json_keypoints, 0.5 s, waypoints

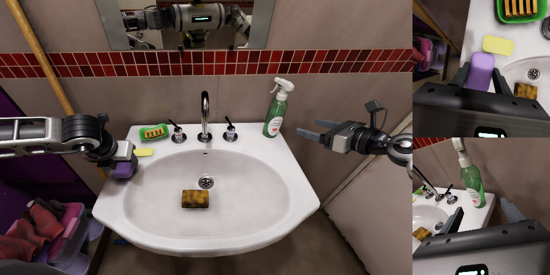R 612 -170 949, 64 70 -34, 74 -67 0, 84. L 369 367 871, 38 15 -91, 32 -95 -2, 51. Base. Head 17 42. Camera 120 25 1277, 71 22 -67, 29 -96 0
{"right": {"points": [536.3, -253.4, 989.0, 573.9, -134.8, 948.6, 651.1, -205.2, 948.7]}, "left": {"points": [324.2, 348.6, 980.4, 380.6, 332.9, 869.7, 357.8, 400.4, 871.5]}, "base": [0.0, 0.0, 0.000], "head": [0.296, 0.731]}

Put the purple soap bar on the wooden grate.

{"right": {"points": [536.2, -253.5, 989.2, 573.8, -134.8, 948.8, 651.0, -205.3, 948.9]}, "left": {"points": [388.6, 370.1, 1012.0, 432.1, 332.6, 901.6, 442.7, 397.7, 903.4]}, "base": [-0.3, 0.1, 0.000]}
